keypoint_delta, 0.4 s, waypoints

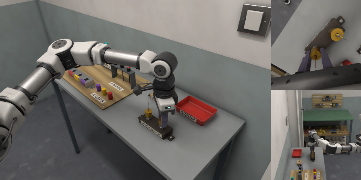R 71 506 528, 0 100 0, -13 0 99, 27. Base. Camera 566, -3 57 82, 100 5 0

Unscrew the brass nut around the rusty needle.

R499500501523500529476500468 B500500500
